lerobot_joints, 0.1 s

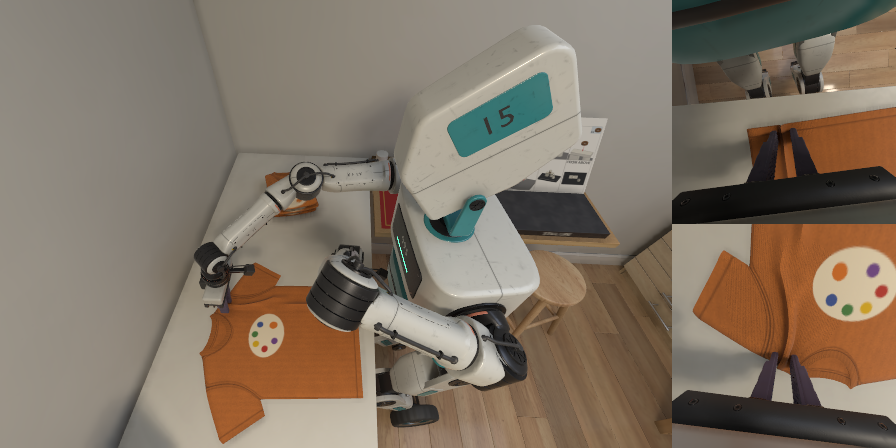R joints 95 0 -119 44 -70 69 -134, 627 -58 795, 12 -2 -99, 9 100 0, 23. L joints 123 -9 -125 118 115 -42 99, 248 -26 795, -6 1 -100, 8 100 0, 23. Torso joints 288. Base. Camera 344 383 1675, -7 -64 -77, -100 9 1
{"right_j1.pos": 94.7, "right_j2.pos": 0.1, "right_j3.pos": -119.4, "right_j4.pos": 44.3, "right_j5.pos": -70.2, "right_j6.pos": 68.9, "right_j7.pos": -134.1, "right_grip.pos": 18, "left_j1.pos": 123.2, "left_j2.pos": -9.1, "left_j3.pos": -124.7, "left_j4.pos": 117.7, "left_j5.pos": 114.8, "left_j6.pos": -42.0, "left_j7.pos": 98.7, "left_grip.pos": 18, "t1.pos": 288.0, "forward.pos": 0.0, "left.pos": 0.0, "turn_left.pos": 0.0}

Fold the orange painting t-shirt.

{"right_j1.pos": 94.4, "right_j2.pos": -0.1, "right_j3.pos": -119.5, "right_j4.pos": 43.8, "right_j5.pos": -70.2, "right_j6.pos": 68.9, "right_j7.pos": -134.3, "right_grip.pos": 19, "left_j1.pos": 122.7, "left_j2.pos": -9.0, "left_j3.pos": -125.1, "left_j4.pos": 117.6, "left_j5.pos": 114.7, "left_j6.pos": -41.8, "left_j7.pos": 98.5, "left_grip.pos": 18, "t1.pos": 287.6, "forward.pos": -0.3, "left.pos": 0.0, "turn_left.pos": 0.0}
